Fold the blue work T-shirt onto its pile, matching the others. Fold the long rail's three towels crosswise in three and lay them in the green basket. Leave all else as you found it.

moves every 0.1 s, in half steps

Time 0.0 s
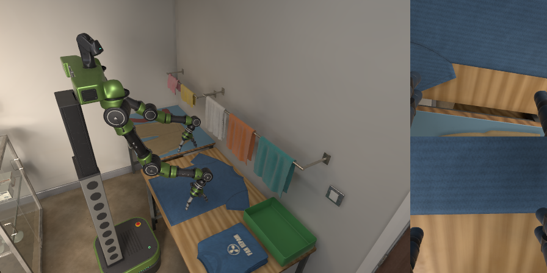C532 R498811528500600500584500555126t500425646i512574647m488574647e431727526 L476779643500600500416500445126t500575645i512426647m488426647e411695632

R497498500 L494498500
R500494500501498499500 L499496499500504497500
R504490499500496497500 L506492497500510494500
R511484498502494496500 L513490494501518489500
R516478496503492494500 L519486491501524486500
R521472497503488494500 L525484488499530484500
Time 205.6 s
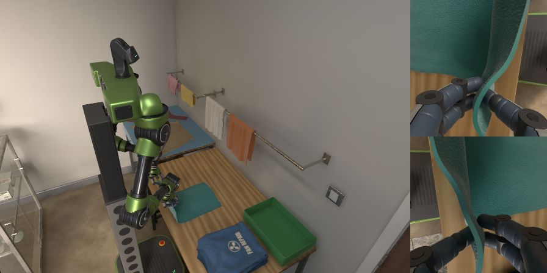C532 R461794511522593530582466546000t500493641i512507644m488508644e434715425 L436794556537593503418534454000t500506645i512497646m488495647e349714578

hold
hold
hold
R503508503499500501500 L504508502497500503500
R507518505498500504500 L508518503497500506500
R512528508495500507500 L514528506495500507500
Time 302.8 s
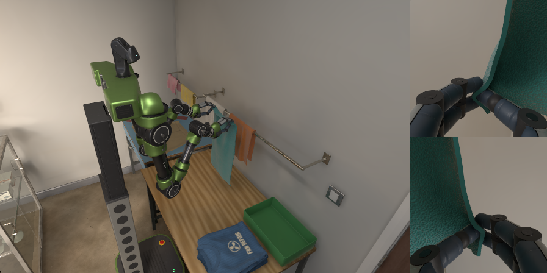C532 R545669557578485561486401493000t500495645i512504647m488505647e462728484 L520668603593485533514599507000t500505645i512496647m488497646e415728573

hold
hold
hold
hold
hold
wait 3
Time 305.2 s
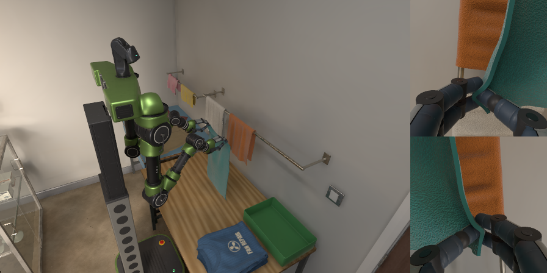C532 R537703552579509560508400504000t500495645i512504647m488505647e447729468 L512701598593509535492600496000t500505645i512496647m488497646e393729569

R455572474489500521500 L455572474489500521500
R452570471489500521500 L452568471489500521500
R449566471489500521500 L449566471489500521500
R445564469488500519500 L445564469489500521500
R443560468488500519500 L442562469488500519500
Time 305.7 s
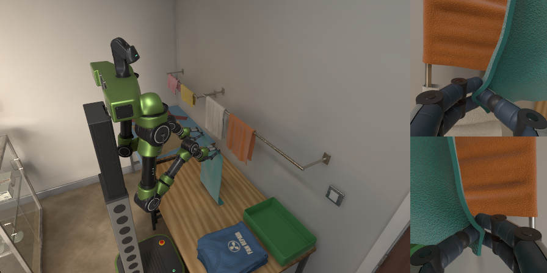C532 R527718547577525559522403512000t500495645i512504647m488505647e439727459 L502716592590525534477597488000t500505645i512496647m488497646e382728569

R442558466489500521500 L441560467488500519500
R441558467488500522500 L441558467488500519500
R441558467489500521500 L442558466489500521500t500468477
R442560466488500519500 L442558466489500521500
R442560466488500519500 L443558468489500521500
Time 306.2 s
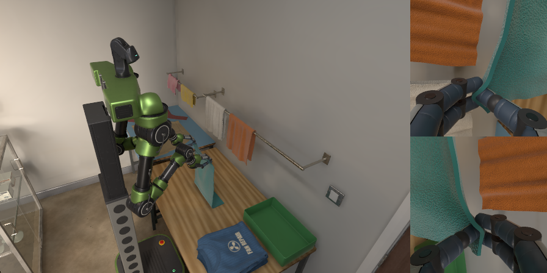C532 R515731540572541556536409520000t500495645i512504647m488504647e433724449 L489729586586541532464591480000t500505645i512496647m488496646e370725569

R443560468489500521500 L443560468489500521500
R443560468489500521500 L443560468488500519500
R443562468489500521500 L443562468488500519500
R445562469488500519500 L445562469488500519500
R445562469488500519500 L445562469489500521500
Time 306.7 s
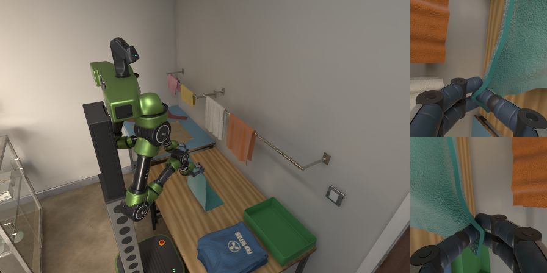C532 R503744533565555552549417527000t500495645i512504647m488504647e429720440 L477743579579555528451583473000t500504644i512496647m488496646e360721572

R445562469489500518500 L445562469489502518500
R445562469491500519500 L445562469489502518500
R445562469491500519500 L445564469489500518500
R445562469489500521500 L445562469489500521500
R445562469488498519500 L445562469489500521500
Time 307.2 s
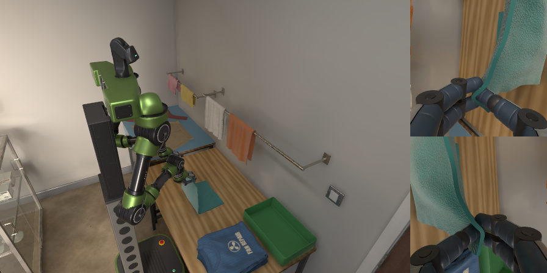C532 R491758526557567547560427532000t500495645i512504647m488504647e428716432 L465756572570567523441573467000t500504644i512496647m488496646e352717576

R446562468488500519500 L446562471488500522500
R448562469489500521500 L446562471488500522500
R446562468488500522500 L446562468488500522500
R445562469486500523500 L446562468486500523500
R446560471486500523500 L445562469486500523500
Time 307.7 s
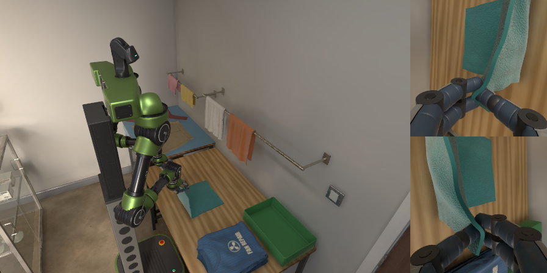C532 R479771520546579541570440538000t500495645i512504647m488504647e429714426 L453770566558579517430560461000t500504644i512496647m488496646e349715580

R448560469486500523500 L448558472486500523500
R450556472486500523500 L450556472488502522500
R453552472488498522500 L455552474486500521500
R457548477489498521500 L459548475488500519500
R461544478491500519500 L461544478489500518500
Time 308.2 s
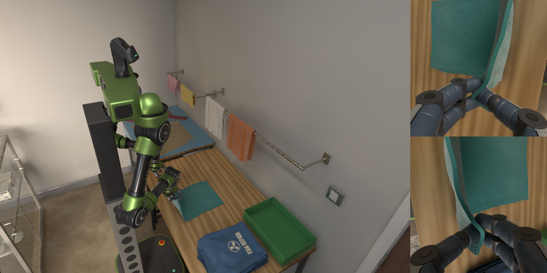C532 R468783514532589534578455543000t500495645i512504647m488504647e431713425 L443781560546588509422545457000t500504644i512496647m488496646e348714582

R466538480491500517500 L466538480491500517500
R470534482492500512500 L470534482491500514500
R474530486494500511500 L472530485492500512500
R478524488494500511500 L478524488494500511500
R485516492 L485516492
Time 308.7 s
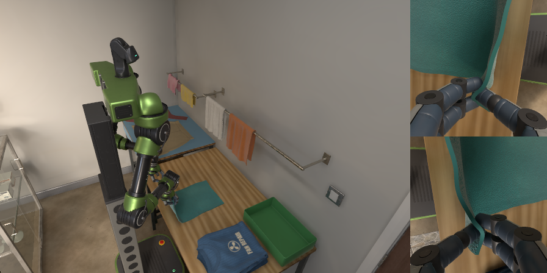C532 R462790511524593529582465545000t500495645i512504647m488504647e432713425 L437788557537593505418535455000t500504644i512496647m488496646e349714583

hold
hold
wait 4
R504500502 L503500500
L506502500
hold
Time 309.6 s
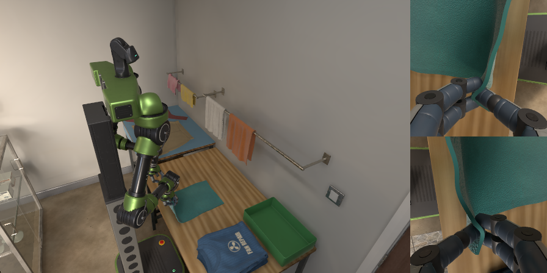C532 R462791510523593529582466545000t500495645i512504647m488504647e432713425 L436789556536593504418534455000t500504644i512496647m488496646e349714583

hold
L500500500
R500500500
hold
R500502500
R506508503499500501500 L506506503499500501500
R511514506497500506500 L510514508498500504500
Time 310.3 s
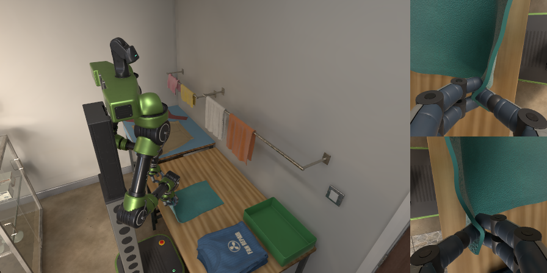C532 R462791510523593528582466546000t500495645i512504647m488504647e431714426 L437789556536593504418534455000t500504644i512496647m488496646e349715582

R519522512495500507500 L519524512498500507500
R523530517494500508500 L523530517497500508500
R529536520492500510500 L533538521495500510500
R536540522491500511500 L537542526495500513500
R541542525491500511500 L544546528494500514500
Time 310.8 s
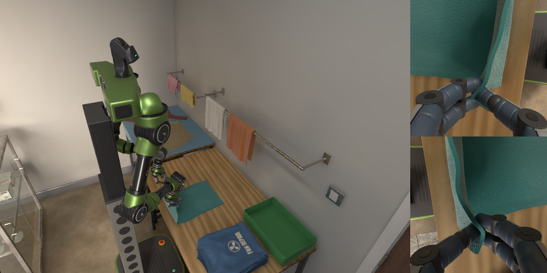C532 R467798514517595524584473547000t500495645i512504647m488504647e430719437 L442796560530595502416528454000t500504644i512496647m488496646e356719574

R545544526491500511500 L547546528494498514500
R547544528492500512500 L548546529494498514500
R548544526492502512500m500472483 L550546528492500512500
R548544526492502512500 L550546528492500512500
R548544526492500512500 L548546526492500512500
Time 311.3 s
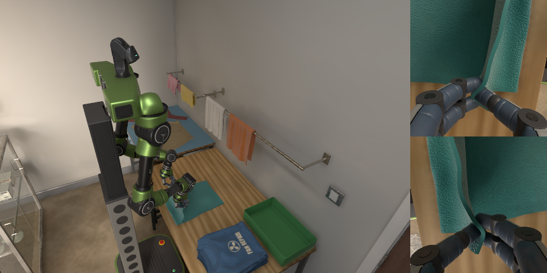C532 R477807519508598519586483548000t500495645i512504647m488504647e435726453 L452806565521598497414517452000t500504644i512496647m488496646e373726568

R547546528492500512500 L547546528494500514500
R545546526491500514500 L547548528494500514500t500469478
R545548526491500514500 L547548528492500515500
R545548526491500517500 L547548528492500515500
R544548525491500517500 L544550525491500517500
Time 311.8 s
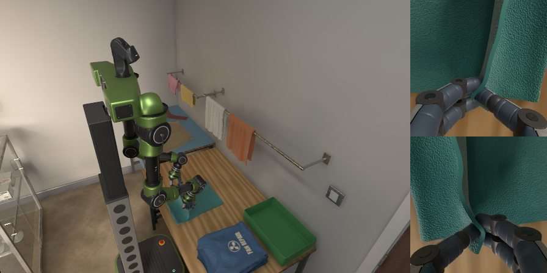C532 R487818524498599513587495548000t500495645i512504647m488504647e447729469 L462817571510599491413505452000t500504644i512496647m488496646e393729569

R540546523492500515500 L540550523492500515500
R533544519491500514500 L534546520492500515500
R528540515492500512500 L529542517492500512500
R521534511494500511500 L522536512494500511500
R514528509495500510500 L515530508495500510500
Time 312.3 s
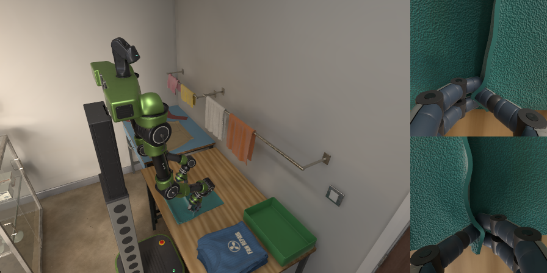C532 R494827528488599507587507548000t500495645i512504647m488504647e462728483 L470827575500599486413493452000t500504644i512496647m488496646e413728574

R507516505 L510518505
R503508503
hold
R499500499
hold
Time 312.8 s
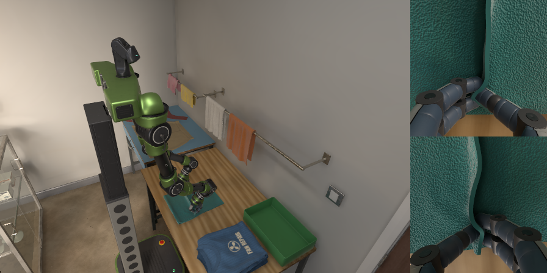C532 R495829529485599506587510548000t500495645i512504647m488504647e466727486 L471829576497599485413490452000t500504644i512496647m488496646e418727575

hold
hold
hold
L496498498
hold
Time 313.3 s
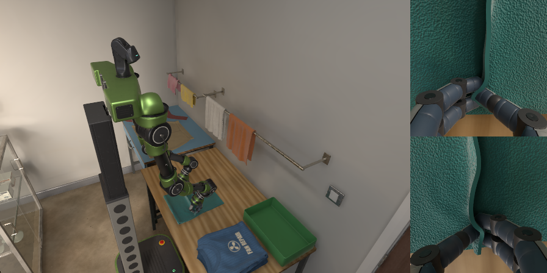C532 R495829529485599506587510548000t500495645i512504647m488504647e466727486 L471829576497599485413490452000t500504644i512496647m488496646e418727575

hold
hold
hold
R501498501t500533477 L501500501t500469479i500527484
R506498503501500499500t500525484i500479488m500479488 L506500503500500497500t500477485i500520488m500518489
R507498505t500505495i500498496m500497496 L507500505t500497497i500502497m500501497
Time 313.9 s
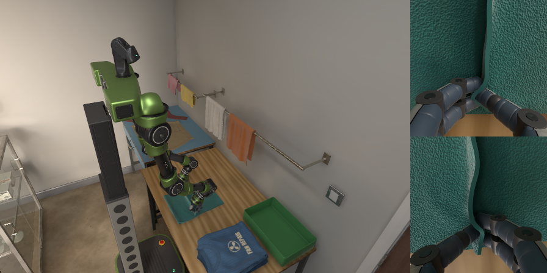C532 R495829529485599506587510548000t500495645i512504647m488504647e466727486 L471829576498599485413490452000t500504644i512496647m488496646e418727575

R507498505500500497500t500497500i500503499m500503499 L508498506t500505501i500497499m500496500
R507498505500500497500t500486501i500513500m500513500 L510498505501500499500t500516502i500487500m500486500
R508498503502500496500t500491502i500508501m500507500 L510498505503500497500t500512503i500492501m500492501
R508498503t500484501i500514500m500514500 L507498505t500517502i500485500m500486500
R508498503t500496500i500504500m500504500 L507498505502500496500t500505500i500495500m500496500
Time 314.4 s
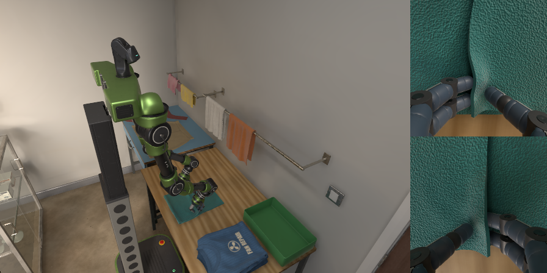C532 R497829530487599507587508548014t500484646i512515647m488514646e466727487 L473829577499599486413492452015t500517646i512485647m488485647e419727576

R507498505503500497500t500491500i500509500m500509500 L507498505t500508500i500491500m500491500
R507498505t500497500i500504500m500504500 L507498505t500502499i500497500m500497500
R507498505502500496500t500493500i500507500m500508500 L508498503500500497500t500506500i500493500m500493500
R507496505i500505500m500505500 L508498503503500497500
R506498503 L506498503
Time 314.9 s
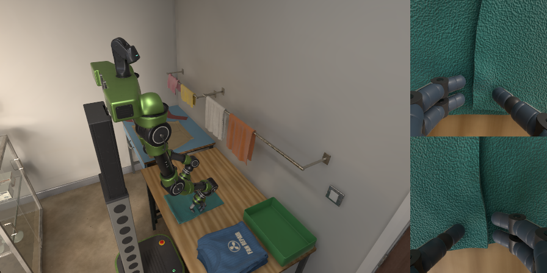C532 R499829531489599508587506548031t500475646i512523646m488523646e467727487 L475829578501599486413494452031t500525646i512476647m488477647e420727576

L501498501501500499500
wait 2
L499498499
hold
R496498498
L499498499
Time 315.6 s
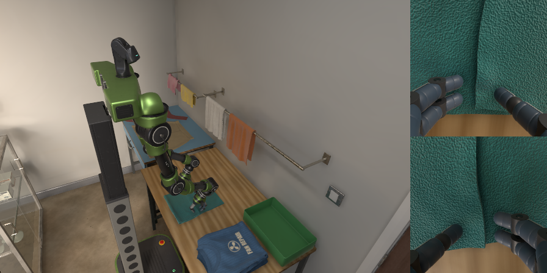C532 R500829532489599508587505548036t500473646i512526646m488526646e467727487 L476829578502599487413495452036t500527646i512474647m488474647e420727576

hold
R497498497
hold
hold
hold
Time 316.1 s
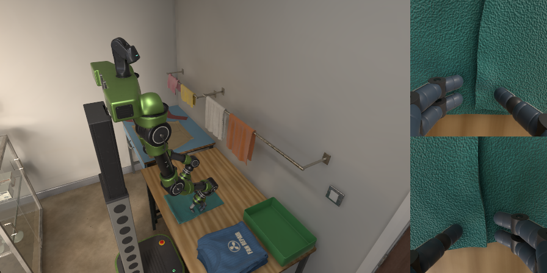C532 R499829531489599508587505548036t500473646i512526646m488526646e467727487 L476828578502599487413495452036t500527646i512474647m488474647e420727576

R494492497500500497500t500499500i500501500m500501500 L492492497501500499500t500502500i500499500m500499500
R488484492t500498500i500502500m500503500 L486484494503500497500t500503500i500498500m500498500
R479474489500500494500 L479474489506500497500
R472468485500500492500t500497500i500503500m500503500 L474470486507500496500t500502500i500498500m500497500
R464468478500500492500 L463470480507500496500
